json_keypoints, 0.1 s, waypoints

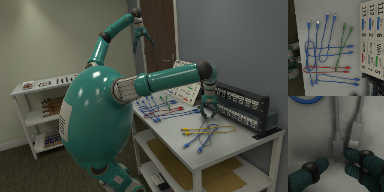R 569 -266 820, 0 4 -100, -61 79 3, 21, tips 0 -19 144, 12 19 146, -12 19 146. L 457 206 1235, 17 5 -98, 95 -27 15, 126, tips 0 75 145, 12 -74 147, -12 -74 147. Base. Camera -340 -1006 1413, 49 80 -35, 82 -56 -11
{"right": {"points": [569.8, -270.6, 940.2, 581.7, -282.5, 819.7, 557.0, -250.3, 820.9], "thumb": [0.0, -18.7, 144.5], "index": [11.5, 18.9, 146.0], "middle": [-11.5, 19.1, 146.1]}, "left": {"points": [436.0, 199.9, 1352.7, 526.3, 186.1, 1245.9, 387.6, 226.2, 1223.5], "thumb": [0.0, 75.1, 145.4], "index": [11.5, -74.0, 146.6], "middle": [-11.5, -74.0, 146.6]}, "base": [0.0, 0.0, 0.000]}

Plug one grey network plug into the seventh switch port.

{"right": {"points": [558.4, -279.0, 939.1, 570.9, -291.7, 818.5, 544.8, -257.8, 819.8], "thumb": [0.0, -20.7, 145.5], "index": [11.5, 19.9, 147.0], "middle": [-11.5, 19.1, 147.1]}, "left": {"points": [435.1, 199.8, 1352.4, 525.2, 184.7, 1245.7, 387.1, 226.6, 1223.2]}, "base": [-0.1, 0.1, 0.000]}
